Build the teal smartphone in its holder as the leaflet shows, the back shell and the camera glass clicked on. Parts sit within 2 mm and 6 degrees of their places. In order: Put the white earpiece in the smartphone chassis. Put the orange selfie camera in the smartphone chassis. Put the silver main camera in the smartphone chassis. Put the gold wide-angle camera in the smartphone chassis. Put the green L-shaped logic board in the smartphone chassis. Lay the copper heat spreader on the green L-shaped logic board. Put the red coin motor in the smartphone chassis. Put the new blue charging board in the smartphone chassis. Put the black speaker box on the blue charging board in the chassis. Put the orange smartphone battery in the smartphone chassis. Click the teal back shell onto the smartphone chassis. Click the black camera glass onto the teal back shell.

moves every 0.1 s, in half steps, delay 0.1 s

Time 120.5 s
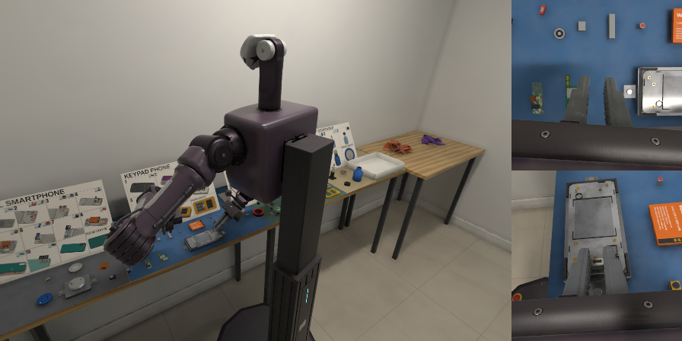C527 R459703507434562457446500584013e566625564 L411687481480591537588500547015e427611378

hold
hold
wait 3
L502498502
L504498501
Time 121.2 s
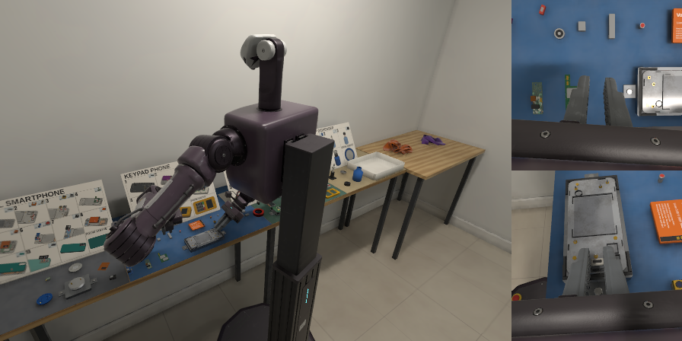C527 R459704507434562458446500584013e566625564 L411687481480591537588500547015e427611379

hold
hold
hold
R502500500498498500500
R502502498
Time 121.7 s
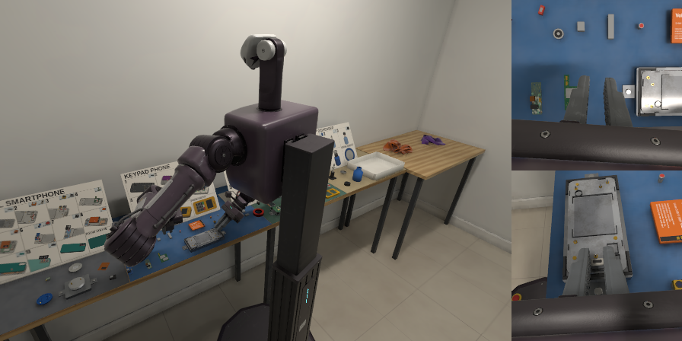C527 R459704507434562457445500584013e566625564 L412687481480591537588500547015e427611379

R502504498
R502508500
R502508500
R502508500
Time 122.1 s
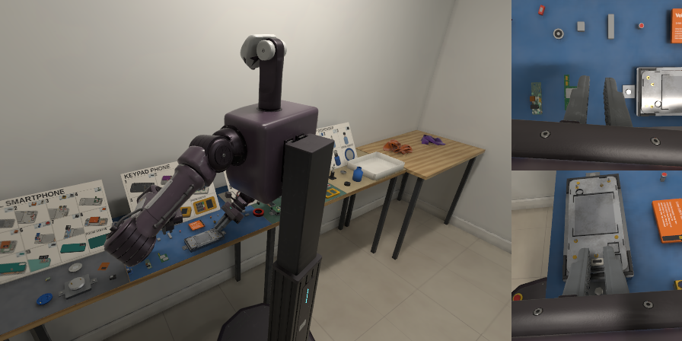C527 R459705507434562456445500584013e565625563 L412687481480591537588500547015e427611379

R502506500
R502504500
hold
hold
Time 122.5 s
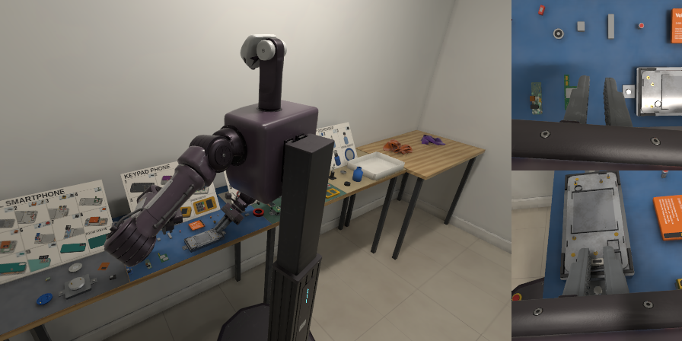C527 R459706506434561456445500583013e565626563 L412687481480591537588500547015e427611379

R504502499500500500493
R504502499500500500504
hold
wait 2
R504502499
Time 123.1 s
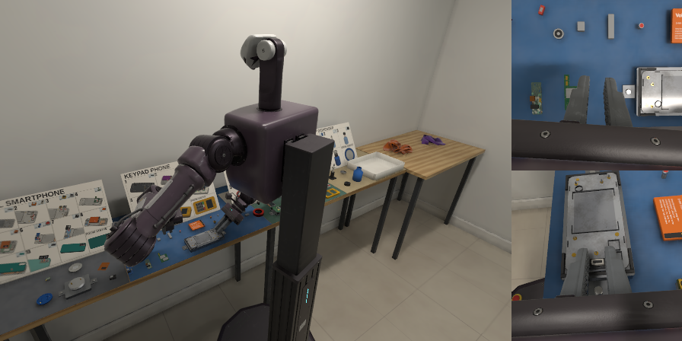C527 R459706506434561456445500583018e565626563 L412687481480591537588500547015e427611379

hold
R504498499 L502500502
R504482499 L508502513
R505464503500502500503 L517504527
R524460522502508500500 L528508542500498500500
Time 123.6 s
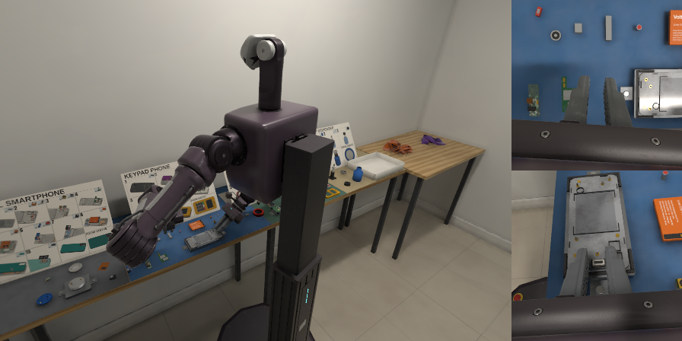C527 R460703507434561457445501584017e567624564 L413688484480591537588500547015e428615381

R549470544502514498500 L537510556
R573484564502520498500 L546512575498498500500
R587494577501526496500 L555516588498498500500e528582586
R595500584501530496500 L558518595500498500500e531572592
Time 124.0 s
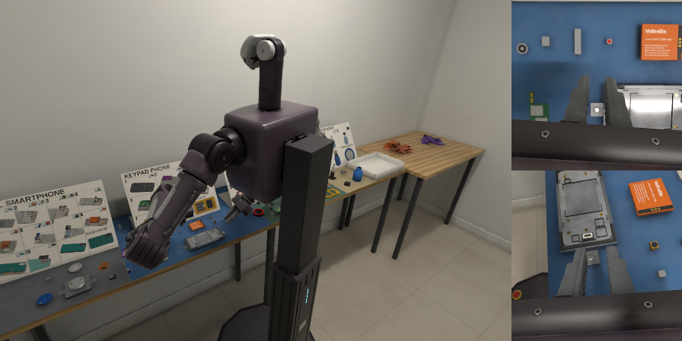C527 R474699520430564468459501591020e581612567 L422691500480591536587500548015e433631395

R598500588503532495500 L559518597500498500500e524556595
R599500587503536493500 L559518597498496498500e516542597
R597502586502538491500 L556518593e510528596
R598502588501540492500 L550516586500498500500e506518588
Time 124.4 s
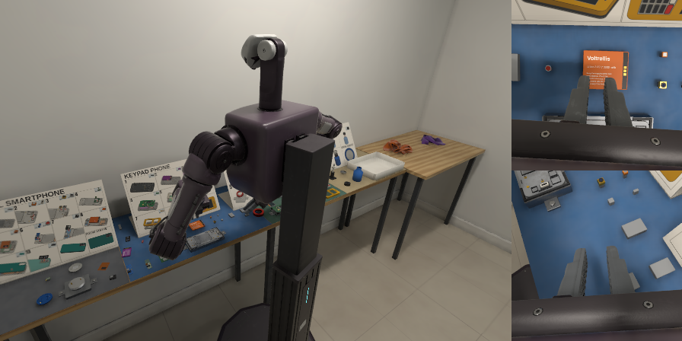C527 R496699540428568488484500599020e593594567 L435695522480592534586500550015e437641417

R598500588501544492500 L546514575500498500500
R599500587501546492500 L540514564500498500500
R599500587500546490500 L533514555
R600500589500546490500 L524518540
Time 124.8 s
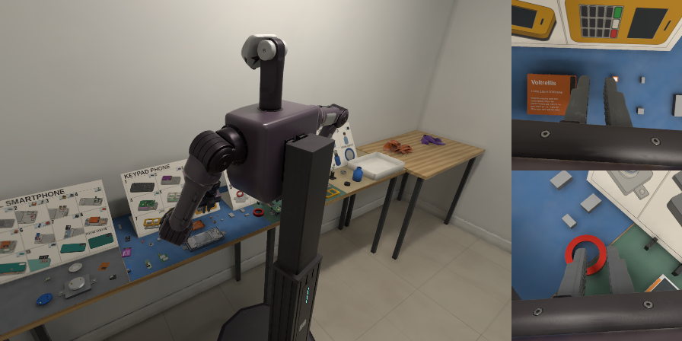C527 R518699560433573512519501598020e596581567 L444699538479592533586501552015e438642433

R598500590498548490500 L517522525
R600502589496548491500 L508522511
R599500587496548491500 L502518502502498500500
R601500587496548491500 L499512496
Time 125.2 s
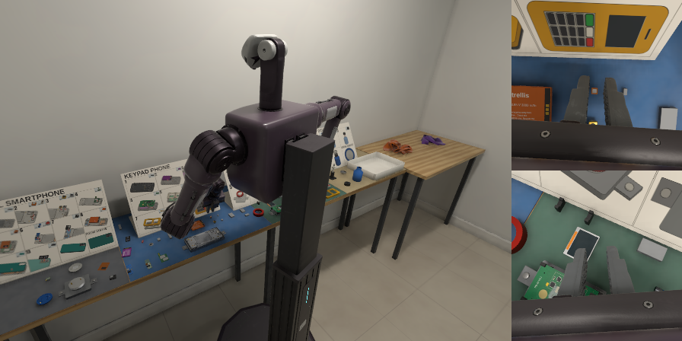C527 R541699581447578532553501585020e597573567 L447704542479592533585500552015e437641437

R601500587494548491500 L499502496
R600500589495548493500
R598500588495546493500
R601500585493544493500
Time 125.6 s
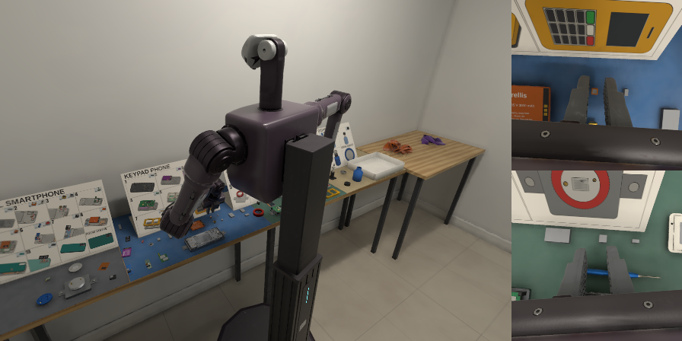C527 R563700601465583544579501561020e596567567 L447704542479592534585500552015e437641437

R601498585493544495500
R599498585493542495500
R599498583493540495500
R599498583493538497500
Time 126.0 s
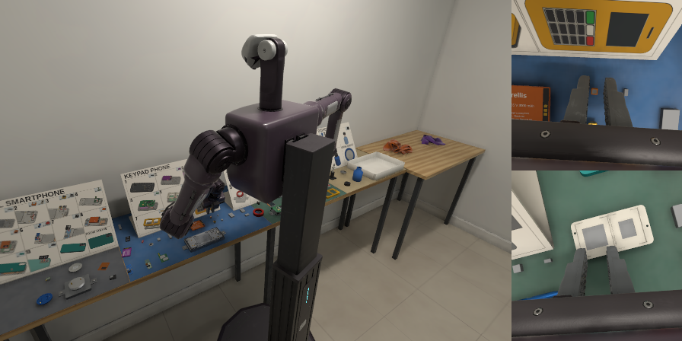C527 R585700620483586547595501532020e596567567 L447704542479592534585500552015e437641437

R598498582493534497500 L500500498
R593498576493530497500
R586498572496526499500
R577498563496522499500
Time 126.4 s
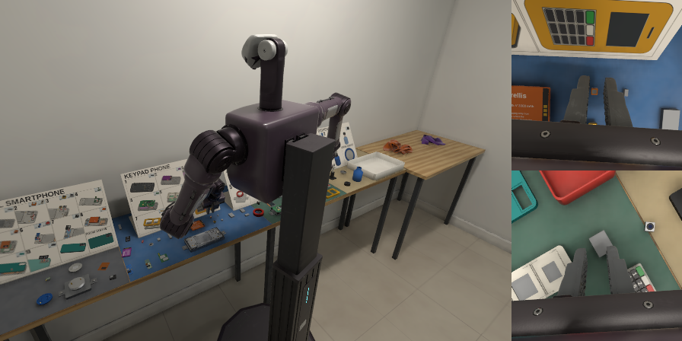C527 R606700638495589546600501509020e597574567 L447704542479592534585500552015e437641437

R565502553496518499500
R548512540498514498500
R533524526500510498500
R518528511500506498500
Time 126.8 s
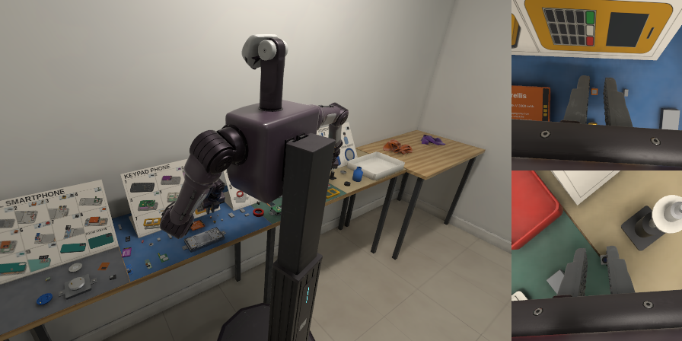C527 R618704648500590543600501498020e595587567 L447704542479592534585500552015e437641437

R504524501
R500512498
R499502496
hold
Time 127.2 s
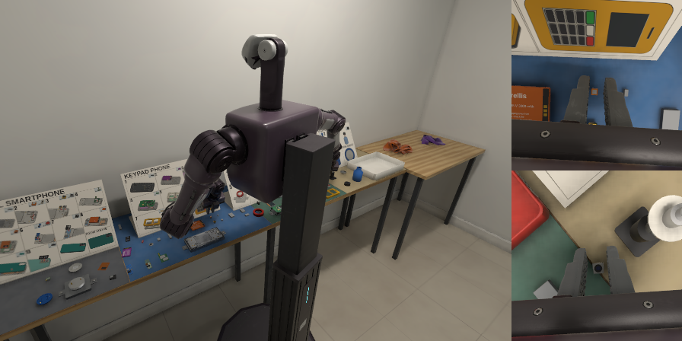C527 R618708649501590543600500497020e594592567 L447704542479592534585500552015e437641437

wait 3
R499496496
R497496494 L499498496
R499496494
hold
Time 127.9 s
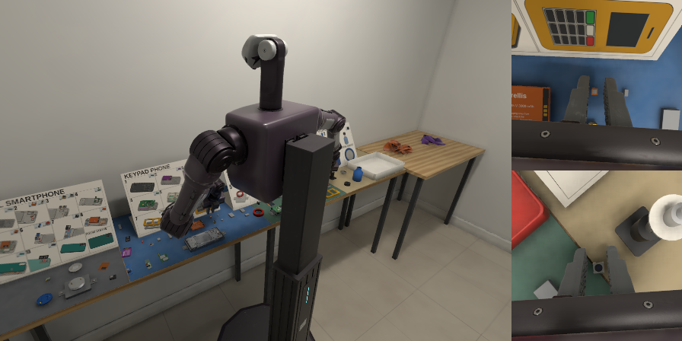C527 R618707649501590543600500497020e594591567 L447704542479592534585500552015e437641437

hold
hold
L501508496500498498500
L501518496500494498500
L499520496
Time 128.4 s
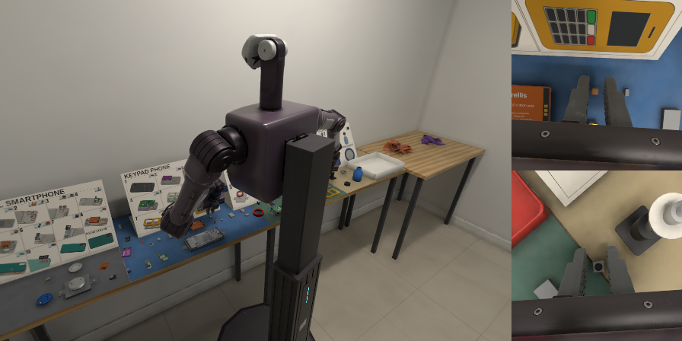C527 R618707649501590543600500497020e594591567 L447706541480592533585500553015e437641437

L500514498
L500510498
L500504498
hold
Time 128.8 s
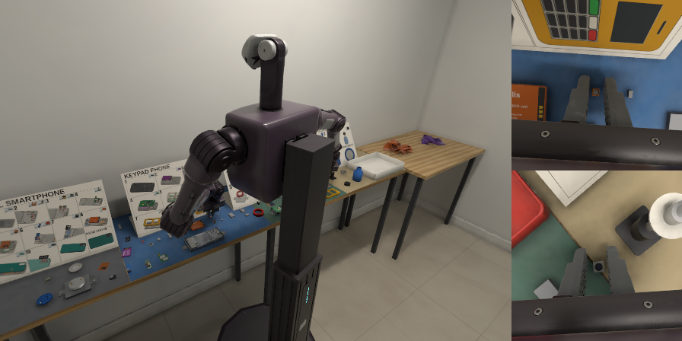C527 R618707649501590543600500497020e594591567 L447709541479592533584500554015e436641438

hold
L502500498500500500497
hold
L500498498
hold
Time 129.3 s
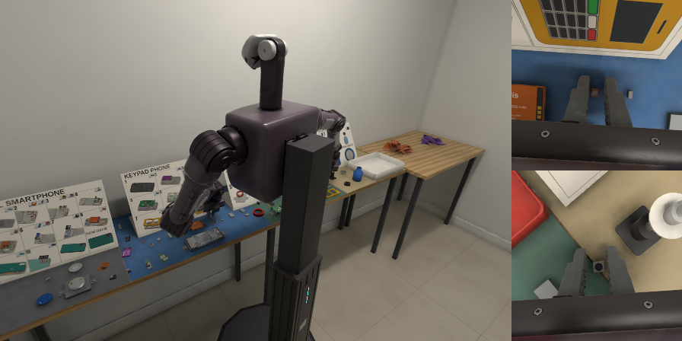C527 R618707649501590543600500497020e594591567 L447709541479592533584500554014e436641438

hold
L499498496500500500497
hold
L500500498500500500497
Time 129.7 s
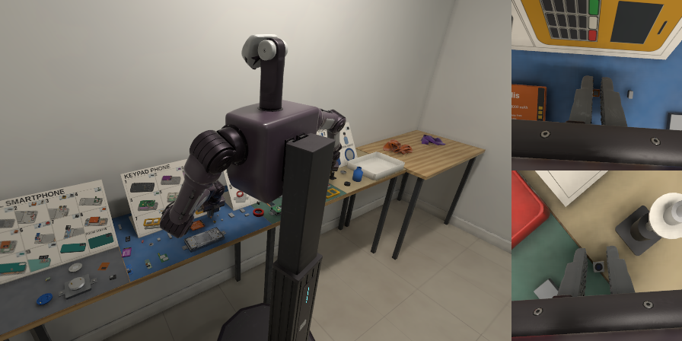C527 R618707649501590543600500497020e594591567 L447709541479592533584500554008e436641438

L502500498
hold
L500490498
L500476498
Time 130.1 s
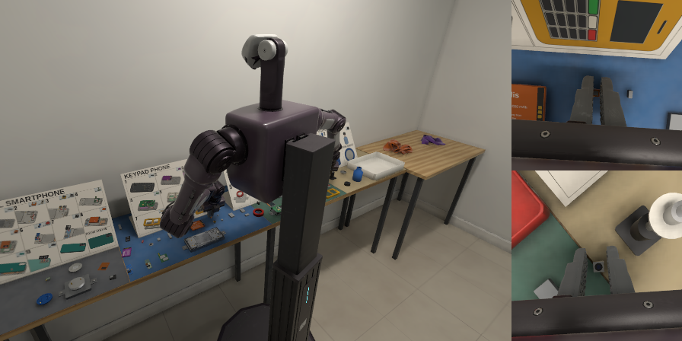C527 R618707649501590543600500497020e594591567 L447709541479592533584500554007e437641438

L502460489
R499496496 L509452474
L521462447
L534480419
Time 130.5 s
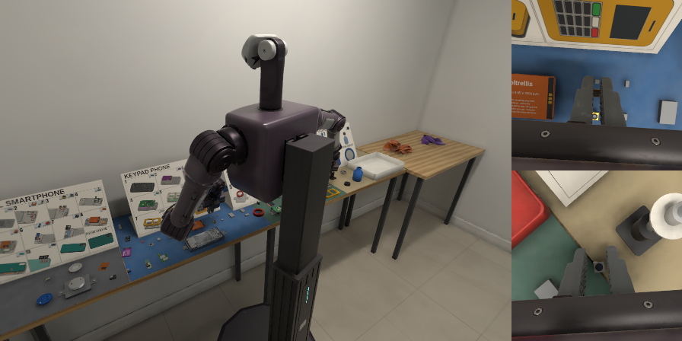C527 R618707649501590543600500497020e594591567 L449700536479592533584500554007e438642432

L539494403e484492426
L538500406e476482433
L535502414e468474447
L529502426e464472462
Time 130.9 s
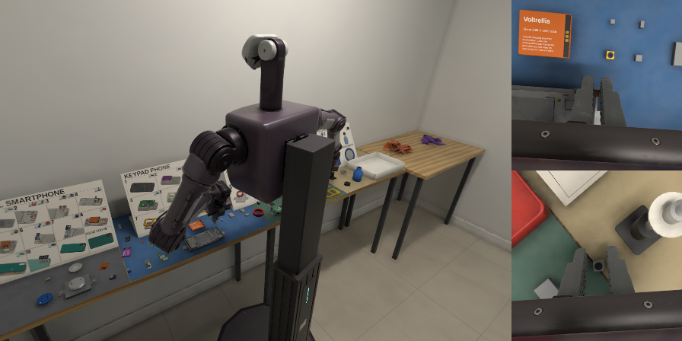C527 R618707648501590543600500497020e594591567 L457699515479592533584500554007e432638416

L524508441e464474480
L519518458e469478496
L511524473e478484504
L504522487e489492508
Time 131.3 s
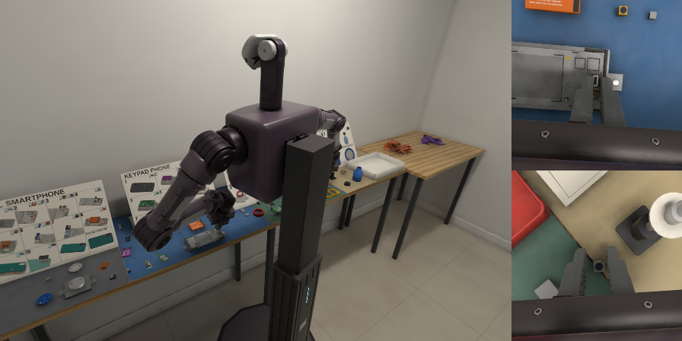C527 R618707648501590543600500497020e594591567 L461703506479592533584500554007e424632414

L499516494e495500507
Le501502504
hold
hold
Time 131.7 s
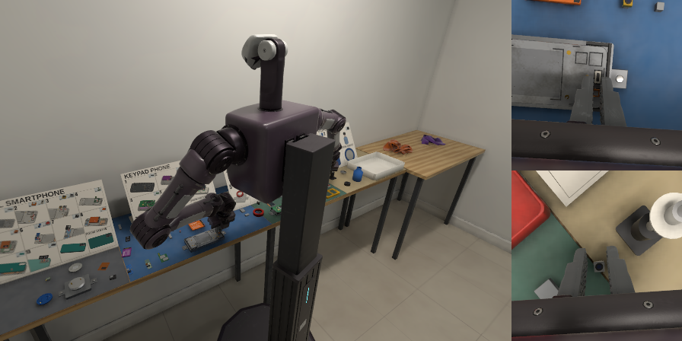C527 R618707648501590543600500497020e594591567 L461705506479592532584500554007e423632415

hold
L502504498
L504508497502500502500
L502508498
L500508498
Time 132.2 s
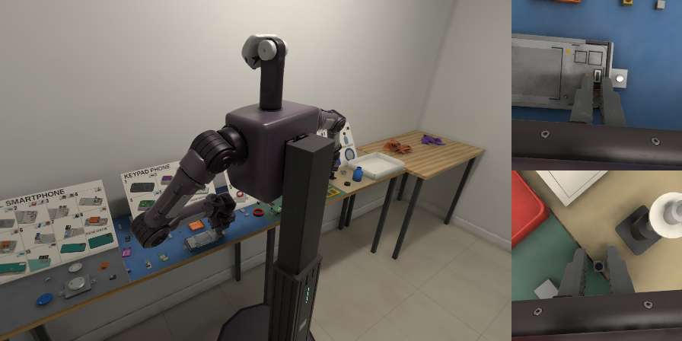C527 R618707648501590543600500497020e594591567 L462706505479592533584500554007e422631417

L501506496
L501504496
hold
L500502498
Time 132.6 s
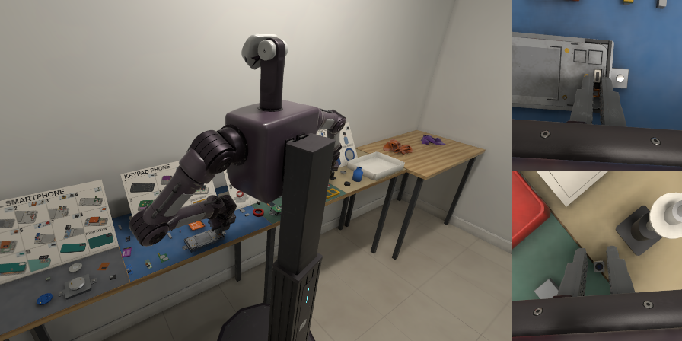C527 R618707648501590543600500497020e594591567 L462707505479592533584500554007e422631417

hold
hold
hold
L499502496500500500505
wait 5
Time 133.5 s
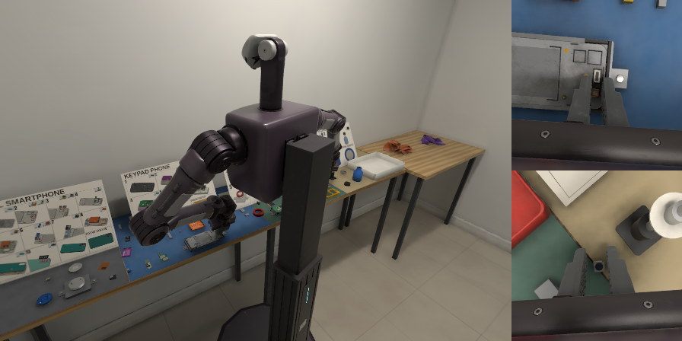C527 R618707648501590543600500497020e594591567 L462707506479592533584500554012e422631417

L499500496
L499486496
L495470495500500500527
L479462488
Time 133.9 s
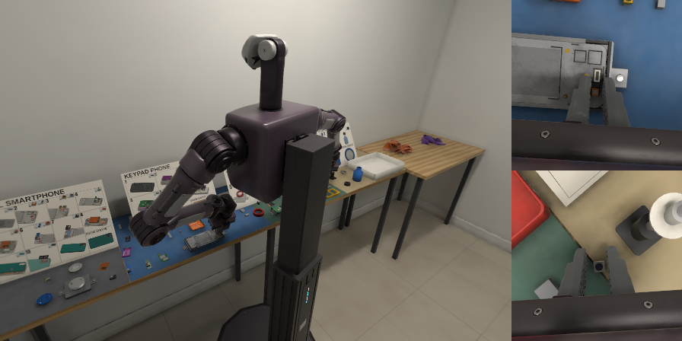C527 R618707649501590543600500497020e594591567 L461704505479592533584500554026e422631415

L459466477e505490448
L430478462502500502500e494472434
L408490452e481452430
L396494446502500502500e474436436
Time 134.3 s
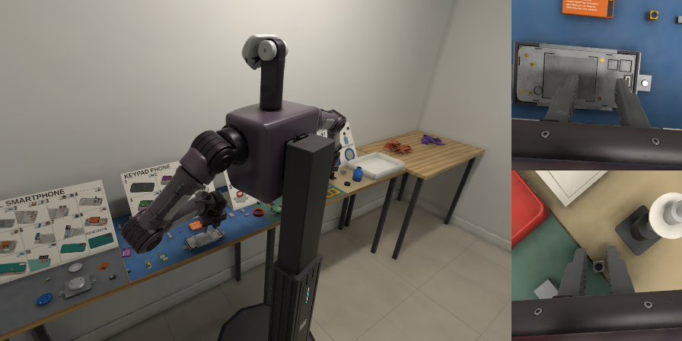C527 R618707648501590543600500497020e594591567 L447699498478591534584500554039e420624401

L394496444505500503500e475428440
L392496445
L394496444502500502500
L394494444505500503500
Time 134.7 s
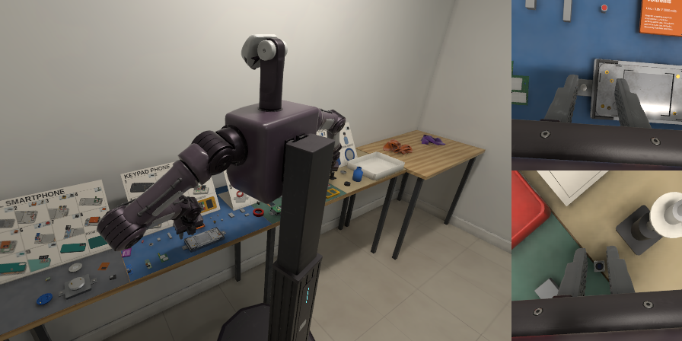C527 R618707648501590543600500497020e594592567 L423698486477590536584500554039e415608389

L396494446
R501500492502502500500 L403496449502500502500
R501504486 L412496453502500502500
R500508490 L423496459502500502500
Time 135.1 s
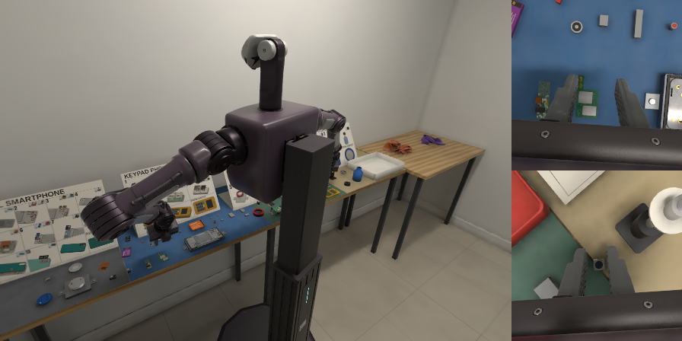C527 R618708647502590544600500496020e594591567 L401697475475589538584500554039e414595382

R501510494 L435496465502500502500
R499512496 L448498471
R502510500 L457498475
R500508498 L468498481
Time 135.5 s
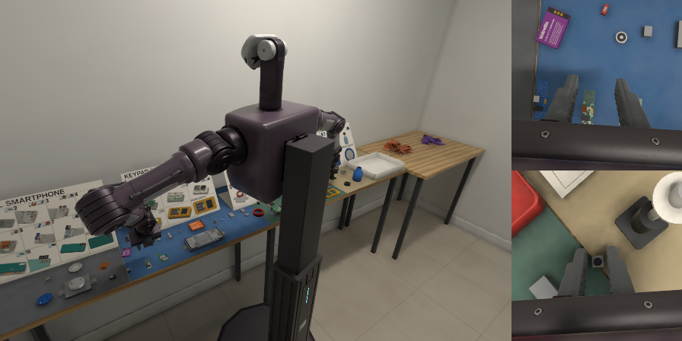C527 R618711647502590544600500496020e593595566 L389697469475588539584500554039e415590380

R500502498500500500497 L477498486
hold
L497500496
hold
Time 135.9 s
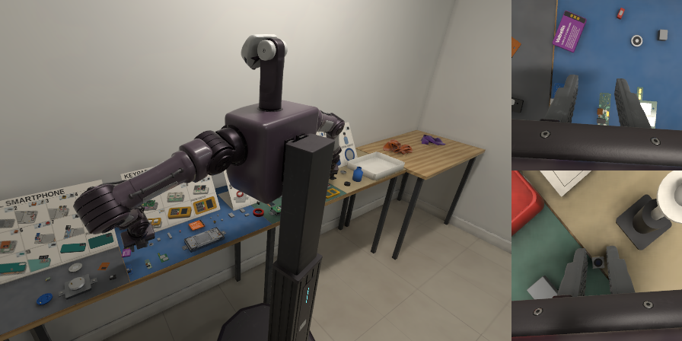C527 R618711647502590544600500496017e593595566 L386696468475588539584500554039e415589380

R502498498500500500497
hold
R500498498500500500497
hold
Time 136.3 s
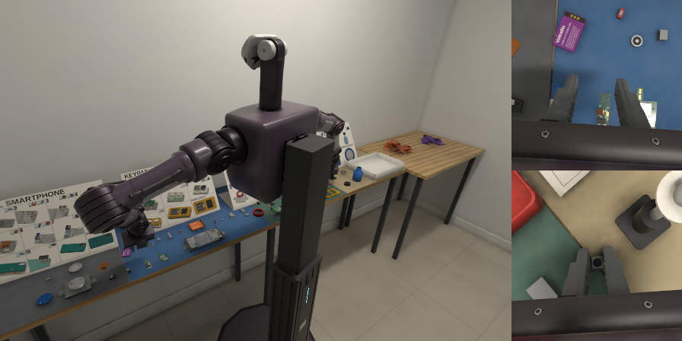C527 R618711647502590544600500496013e593596566 L386696468475588539584500554039e415589380

R499498496502500500497
hold
hold
R500492498
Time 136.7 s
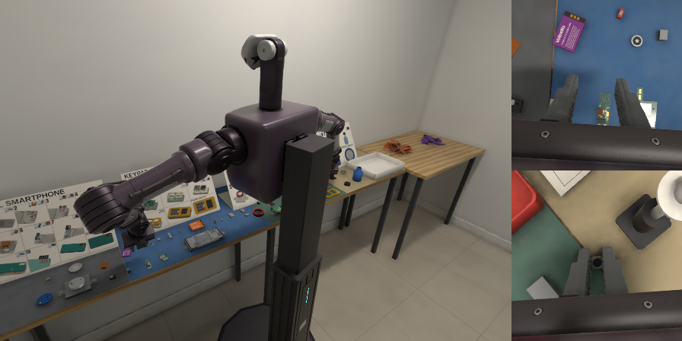C527 R618711647502590544600500496012e593595566 L386696468475588539584500554039e415589380

R500484498
R502476498
R502474498
R500484498
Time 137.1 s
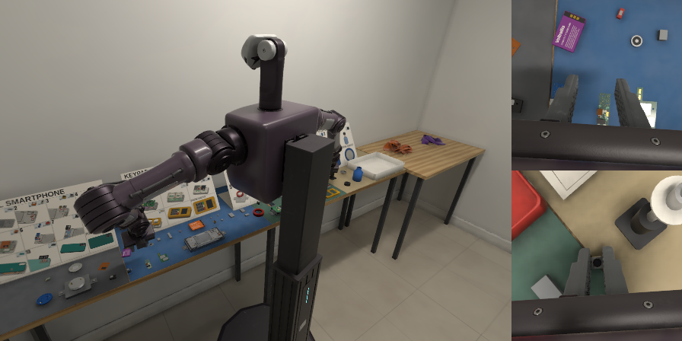C527 R618708647502590544600500496012e594590567 L386696468475588539584500554039e415589380

R500494498
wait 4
L499500496
hold
hold
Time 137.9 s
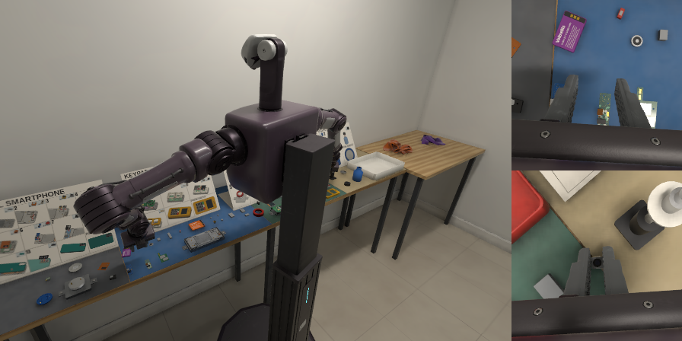C527 R618707647502590544600500496012e594590567 L386697467475588539584500554039e415589380

hold
R499476496 L502500498
R495458493
R475460476500498500500
R449474453498496500500
